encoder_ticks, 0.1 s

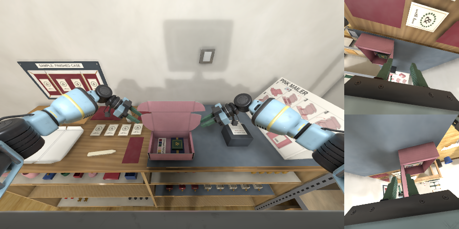R joints 78 43 -74 76 122 -64 -72, 535 -164 147, 1 78 -63, -100 0 -1, 24. L joints 86 37 -82 61 122 -70 -76, 579 189 144, 0 -68 -73, 100 0 0, 48. Torso joints 510. Base. Head 0 41. Camera 106 0 583, 75 0 -66, 0 -100 0
2930,2542,1202,2916,3438,1325,1227,24,3024,2464,1115,2739,3437,1250,1187,48,510,0,0,2048,2047,2517

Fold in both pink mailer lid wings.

2820,2502,1301,2862,3580,1342,1086,24,3008,2461,1131,2734,3454,1256,1172,48,511,0,0,2048,2047,2517
